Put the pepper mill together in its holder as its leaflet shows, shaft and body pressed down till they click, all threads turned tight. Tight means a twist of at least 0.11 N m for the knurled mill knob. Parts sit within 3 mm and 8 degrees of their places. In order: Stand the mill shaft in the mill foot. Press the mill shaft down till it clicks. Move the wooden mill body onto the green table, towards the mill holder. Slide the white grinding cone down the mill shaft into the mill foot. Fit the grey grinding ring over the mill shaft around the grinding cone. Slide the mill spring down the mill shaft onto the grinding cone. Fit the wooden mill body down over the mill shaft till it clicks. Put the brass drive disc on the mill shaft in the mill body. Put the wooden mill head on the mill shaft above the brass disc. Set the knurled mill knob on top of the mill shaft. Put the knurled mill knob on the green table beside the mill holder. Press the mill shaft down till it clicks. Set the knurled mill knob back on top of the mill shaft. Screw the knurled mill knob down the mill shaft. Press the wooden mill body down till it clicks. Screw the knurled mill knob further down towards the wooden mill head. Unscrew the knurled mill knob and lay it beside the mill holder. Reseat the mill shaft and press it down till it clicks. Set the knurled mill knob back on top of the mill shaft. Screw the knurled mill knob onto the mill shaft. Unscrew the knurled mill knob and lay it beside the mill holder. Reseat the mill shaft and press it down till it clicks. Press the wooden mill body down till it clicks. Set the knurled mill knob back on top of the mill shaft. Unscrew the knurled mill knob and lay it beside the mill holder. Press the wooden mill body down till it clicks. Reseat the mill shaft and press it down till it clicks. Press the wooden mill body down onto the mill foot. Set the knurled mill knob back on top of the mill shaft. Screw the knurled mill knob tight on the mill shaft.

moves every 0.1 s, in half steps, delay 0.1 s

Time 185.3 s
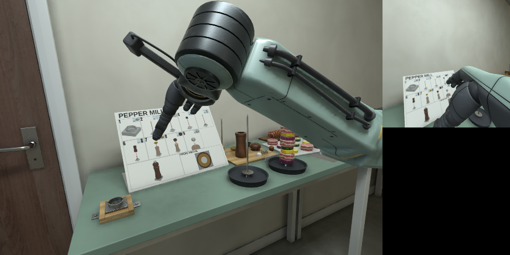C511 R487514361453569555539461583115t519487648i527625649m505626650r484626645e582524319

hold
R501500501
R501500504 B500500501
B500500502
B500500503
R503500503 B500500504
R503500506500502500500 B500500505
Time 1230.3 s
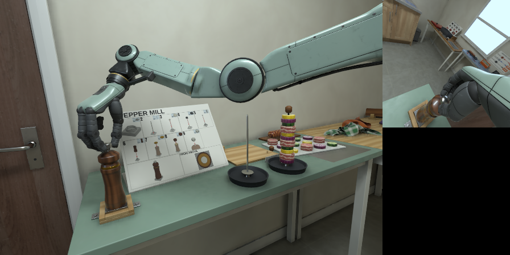C511 R440531371500600500440499420020t519534649i530574650m509574651r487548578e531496367

Rt500499500i500502500m500502500
Rt500495500i500506500m500505500
Ri500506500m500507500r500500501
Rm500505499
Rt500500499
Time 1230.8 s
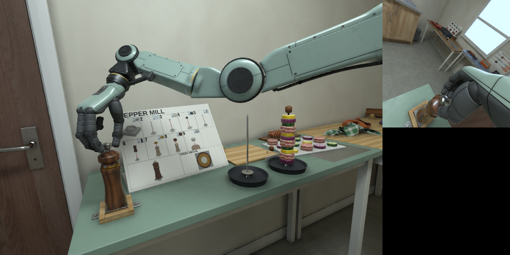C511 R440531371500600499440500420032t519530649i530580650m509581650r487548579e531496367

Rr500500501
hold
Rt500501500
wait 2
R501500502
R501500504
R501500504
hold
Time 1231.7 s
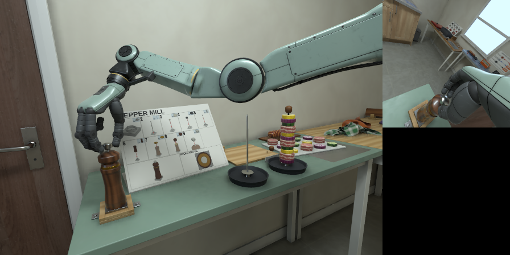C511 R440531372500600499440500420031t519531648i530581650m509581650r487548579e531496367

hold
Ri499499500m500499500
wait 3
Rm500499500
Ri499499500
hold
hold
Rm500499500
hold
Ri499499500
hold
Rm500499500
Ri500499500
hold
hold
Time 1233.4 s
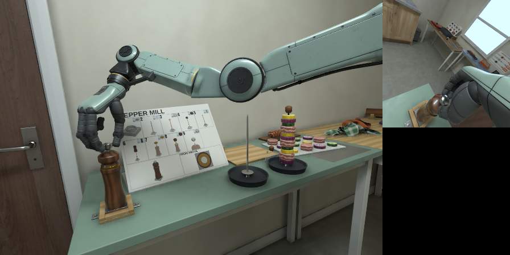C511 R440531372500600499440500420027t519531648i528577650m508578649r487548579e531496367

Ri500499500m500499500
hold
hold
Ri500499500
Rm500499500
hold
hold
Ri500499500
Rm500499500
hold
hold
hold
Rm500499500
hold
hold
hold
Rm500499500
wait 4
Rm500499500
Rt500501500i503504500m500506500
Rt500498500i503507500m500509500
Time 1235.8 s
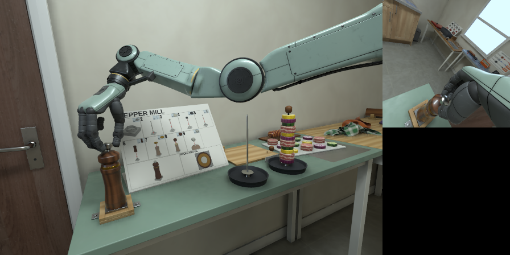C511 R440531372500600499440499420024t519531648i528576650m508573649r487548579e531496367

hold
hold
hold
hold
hold
Rt500503500i500497500m500497500
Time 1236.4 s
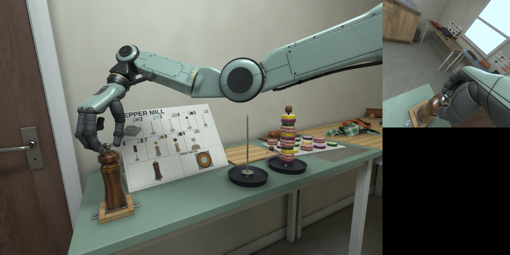C511 R440531372500600499440500420031t519531648i531581650m508581649r487548579e531496367

Rt501503500i500498500m500499500
Rt501504500m500499500r500501497
Rt500501500i500499500m500499500r500500501
Rt500502500i500498500r500500499
Rt500499500i500499500r500500502
Rt500502500i500499500
Rt500499500r500500501
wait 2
Rm500501500
Rt500504500i500498500m500499500r500500498
Rt500501500i500499500r500499500
Rt500501500i500499500m500499500r500499500
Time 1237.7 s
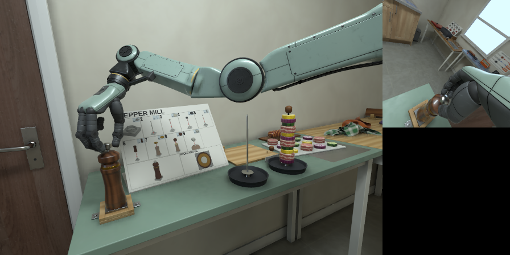C511 R440531372500600499440500420025t520534648i531578650m508580649r487549579e531496367

Rt500502500i500498500m500498500r500500499
Rt500499500i500499500m500501500r500501500
Rt500503500i500498500m500499500r500501499
Rt500499500i500501500r500500501
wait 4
Rm500501500
Rt500504500i500498500m500499500r500500499
Rt500501500r500500501
Rt500501500i500499500m500499500r500500501
Rt500503499i500498499m500498500r500500498
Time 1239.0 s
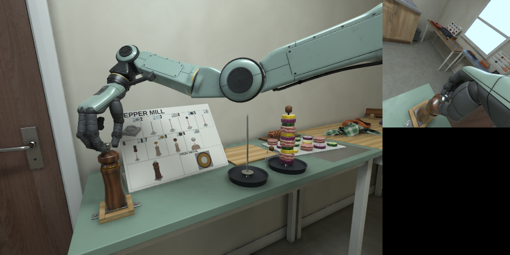C511 R440531372500600499440500420021t520536649i531576650m508577649r487548580e531496367

Rr500500496
hold
Rr500500497
Rr500501497
hold
hold
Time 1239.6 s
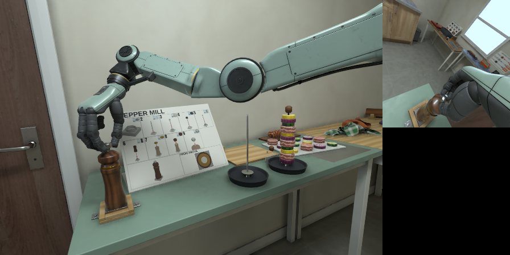C511 R440531372500600499440500420019t520537648i531575649m508576649r487549574e531496367

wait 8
Rt500501500
Rt500501500i500499500
Rt500499500i500501500m500501500
hold
Rt500498500i500502500m500502500
Ri500502500m500502500
Rt500495500i500505500m500506500r500500501
Rt500494500i500506500m500506500r500499503
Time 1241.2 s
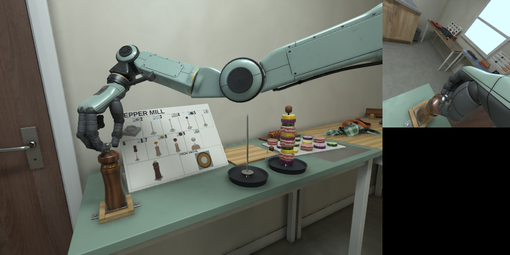C511 R440531372500600499440499420023t519535648i531577650m508578649r487549573e531496367

Rt500494500i500506500m500505500r500499505
hold
Rr500500503
hold
Rr500500501
hold
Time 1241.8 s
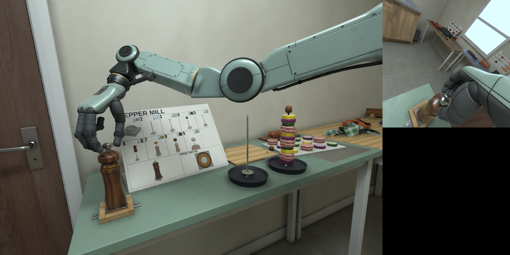C511 R440531372500600499440500420036t519529648i531584650m508584650r487548579e531496367

hold
R500478500500502500500
R501460502500506503500
R503464500497514505500
R504482502495524507500
R503492503492530509500
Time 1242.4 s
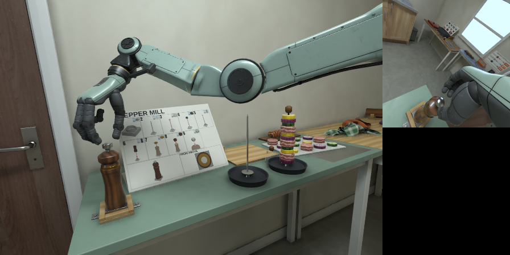C511 R441524372497600498433497425036t519529648i531584650m508584650r487548579e533501367

R503496500491532511500
R503498500491532511500
R503498500492532509500
R504496502492532509500
R503496500492532512500
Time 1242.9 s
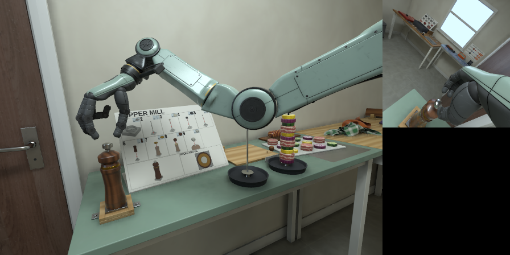C511 R441523372487599494416485447036t519529648i531584650m508584650r487548579e539514366

R503498500492532512500
R504498499492532509500
R504496499492532509500
R503496500493532511500
R503496500493534511500
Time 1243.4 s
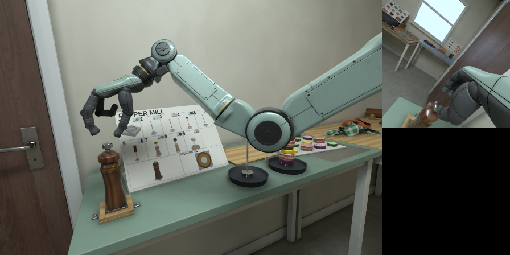C511 R441522372474596492406473477036t519529648i531584650m508584650r487548579e546527361

R503496500491532511500
R503496500492528509500
R503498500495526510500
R502498499497522508500
R502498499497518505500
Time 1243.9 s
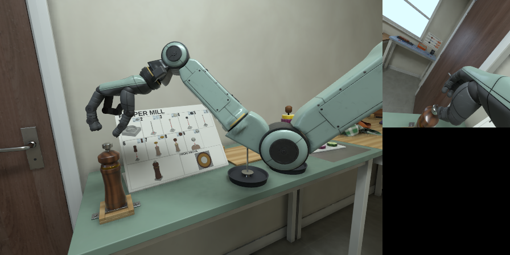C511 R442520373462592495408462510036t519529648i531584650m508584650r487548579e552537354

R502498499498514504500
R500500500497508503500
R500500500498504501500
hold
hold
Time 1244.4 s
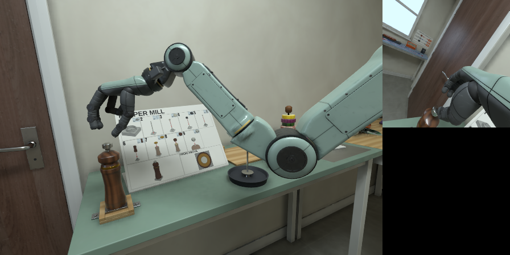C511 R442520372458591496410460519036t519529648i531584650m508584650r487548579e553539352

hold
Rt505502501i500505501m500501501
Rt534518498i501524501m500516504r500499508
Rt557541483i503557490m500547503r498510539
Rt557563463i503572473m498581484r494559563
Rt526572448i502557470m497577472r491611538
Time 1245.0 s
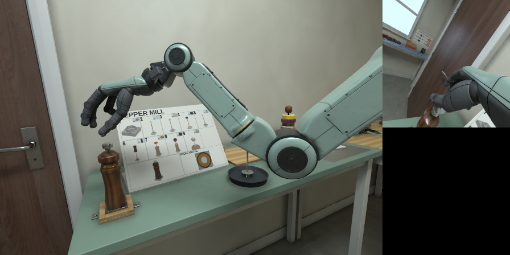C511 R442520372458591496410460519051t577565634i534638642m508632653r485559621e553538352

Rt493560453i501531477m497550472r493610500
Rt482534474i500513488m499520484r497566477
Rt487510495i498501499m500504496r500517488
Rt497492508i492474521m499475517r501493505
Rt494475515i488435535m499419523r502449521
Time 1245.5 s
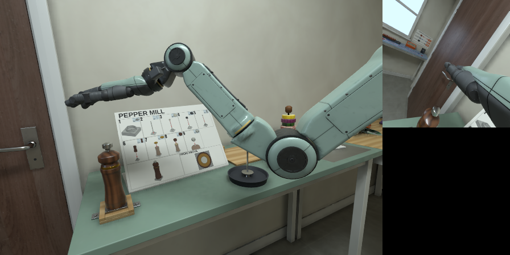C511 R442520372458591496410460519030t570621593i532664625m506676630r478664626e553538352

Rt483459513i491402527m501382486r506399499
Rt467448502i497414509m503405451r508397456
Rt467455493m503453443r507437437
Rt475471492i501483496r503482455
Rt489487497i500497499
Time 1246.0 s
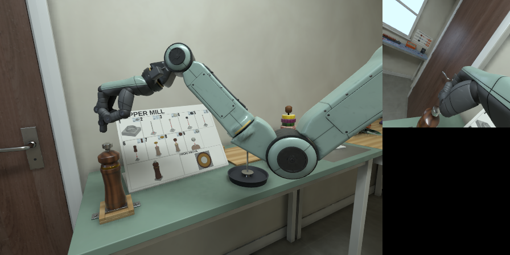C511 R442520372458591496410460519000t538557603i523559649m508553592r487549584e553539352

Rt492496496i500499499
R500504500r500500499
R500510500t498500498
R500514500t499501497i500501500
R500516500t499501497
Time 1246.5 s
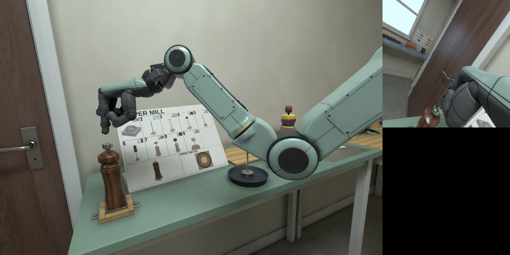C511 R442522372459591496410460519000t529551600i523556648m508553590r487548580e554539352

R500514500t499502497
R500510500
R500506500t499502498i500502501
Rt499502498
hold
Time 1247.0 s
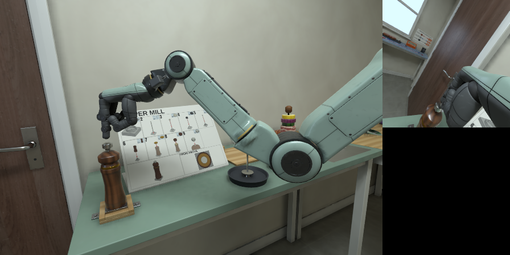C511 R442524372458591496410460519000t528552597i524557649m508553590r487548580e555540352

hold
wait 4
R500504500
R500508500
R500510500
R500508500
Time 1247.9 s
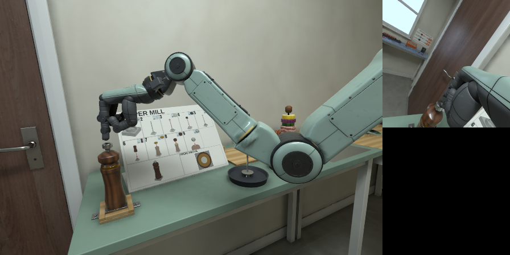C511 R442526372459591496410460519000t527552597i524558649m508553590r487548580e556541352

R500506500
R500504500
R500506500
R498508501
R498510501i499500500
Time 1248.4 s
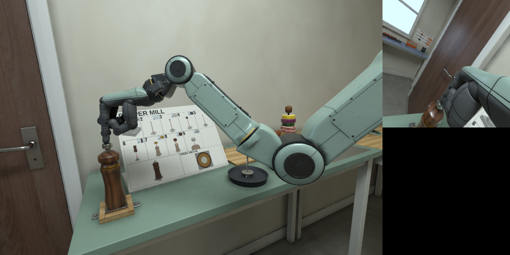C511 R442527372458591496410460519000t527553597i524558649m508553590r487548580e557542351

R500512500
hold
R498512501
R498514501
R498518501
R498522501i500498499
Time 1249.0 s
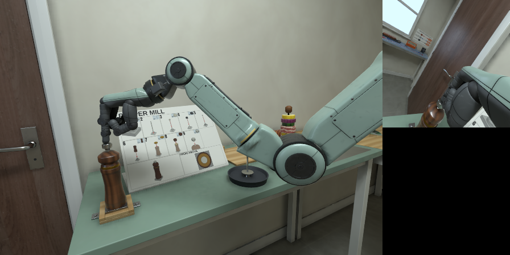C511 R441527373458591496411459519000t527553597i523559649m508553590r487548580e557542351

R497526500
R497528500
hold
Ri501493498
Ri501492497
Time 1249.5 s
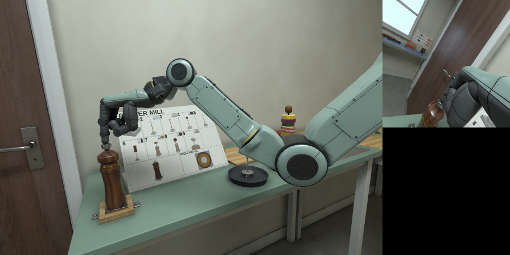C511 R441528373457590497411458519000t527553597i523561650m508553590r487548580e558543351

hold
R497528500i501495498
Ri501495498
Ri501494498
hold
R498526501i501493498
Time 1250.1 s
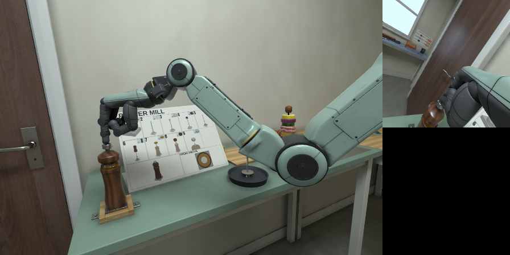C511 R441528373456590497411458519000t527553597i523558649m508553590r487548580e558543351

R498522501i501494498
R498518501i501496498
R498512501
R498508501
R498504501i500498499
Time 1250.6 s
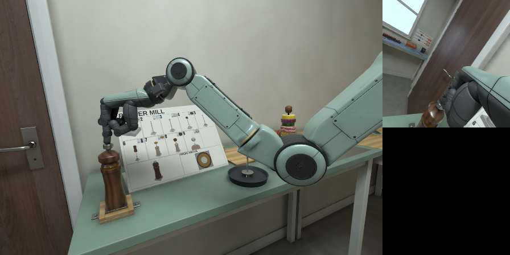C511 R442528373458591496411459519000t527552597i524555648m508553590r487548580e557542351

R500502503
R501498502
R500494500i500499500
R500492500
R500490497i500501500
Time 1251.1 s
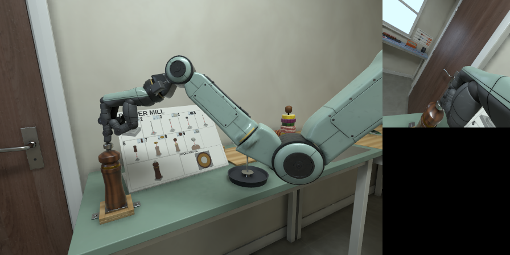C511 R442527373459591496410460519000t527552597i524554648m508553590r487548580e556541352

R500488497i500502501
R500490497
R500494500
R500498500i499502501
hold
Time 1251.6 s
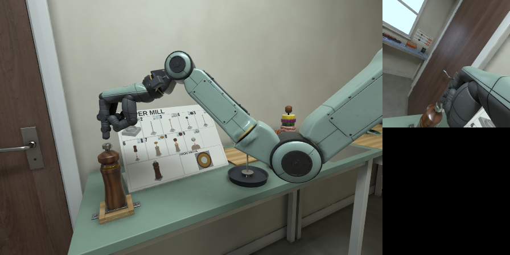C511 R442524372458591496410460519000t527552597i524556649m508553590r487548580e555540352

hold
hold
hold
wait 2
R500492500
R500482500
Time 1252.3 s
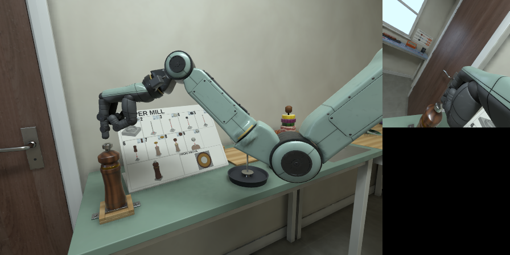C511 R442524372459591496410460519000t527553596i523558649m508553590r487548580e555540352

R500482500
R500488500
R500492500
hold
hold
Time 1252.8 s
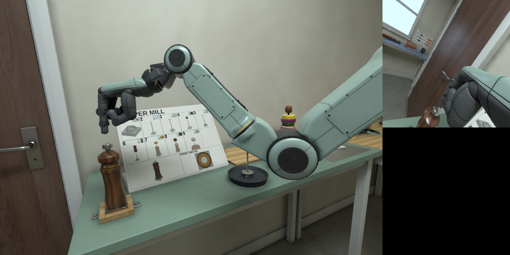C511 R442521372458591496410460519000t527553596i523558649m508553590r487548580e554539352

hold
Rt500501502i500503501m500500501
Rt499500518i499520505m499501514
Rt496480544i502543505m498512537
Rt493447549i505553501m499546554
Rt494439532i507543497m501569544
Ri506525496m502551523
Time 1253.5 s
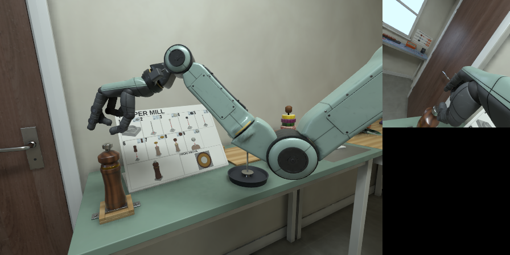C511 R442521372459591496410460519051t522521647i526606654m506578639r487548580e554539352

Rt499478497i504514496m502529502
Rm501512499
Ri501506498
Rt500500501i500503499m500499500
R500500500502496499500t500509501i500499499m500492500
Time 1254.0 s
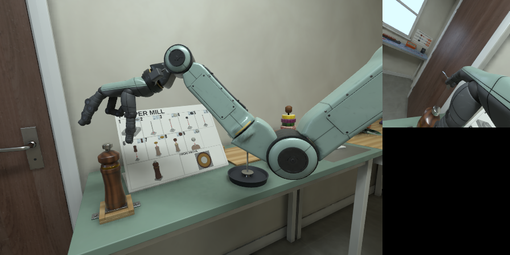C511 R442521372459591496410460519115t520487647i530621650m508624650r487548580e554539352

R500500500503490497500t500513501i500495499m500489500
R498500501503482495500t500514501i500493499m500489500
R498502501505476490500t499512500i501494498m500489500
R498502501508472491500t499511500i501493499m500489500
R497502500508470491500t500511500i500492500m500489500
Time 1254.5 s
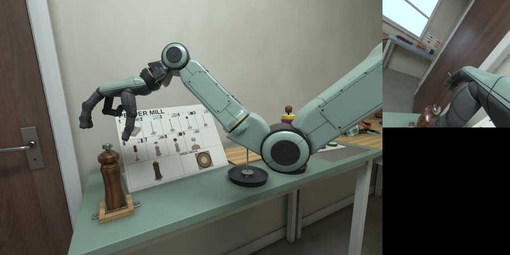C511 R441521372464593494407464503086t519505648i531612650m508608650r487548580e552536355

R497502500507470489500t500511500i500490500m500489500
R497500500507468489500t500511500i500489500m500489500
R497500500507468489500t500510500i500489500m500489500
R497502500507470489500t500509500i500489500m500489500
R497502500507470489500t500508500i500489500m500495500
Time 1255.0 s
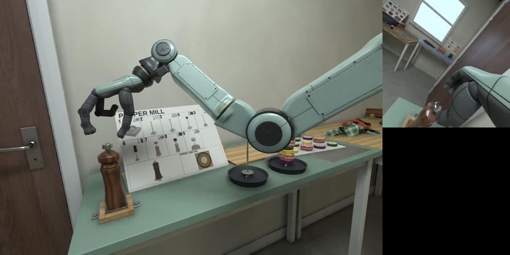C511 R441522372477597492408476469051t519522648i531595650m508589650r487548580e544524363

R497500500508468491500t500502500i500489500m500495500
R497500500508468491500t500502500i500495500m500497500
R499502498507470489500t500502500i500496500
R496502498507470489500t500499500i499500500m499500500
R496502498508468491500t501506499i500496499m500497499r500500498
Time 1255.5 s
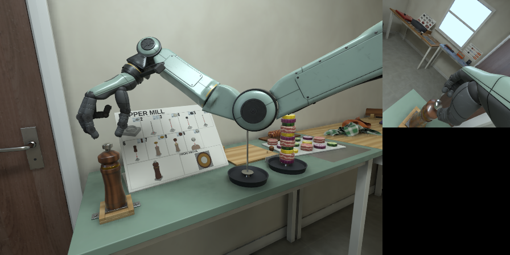C511 R441523372489599494420488441039t519527649i531584650m508584650r487548580e537510366

R499500498508470491500t500501500i500499500m500499500r500500499
R499500498506474492500t500503500i500499500
R497500497506478492500t500508499i500496500m500496499r500500498
R499500498505482493500t500501500i500499500m500499500r500500501
R499500498503486495500t500498500i500501500m500501500
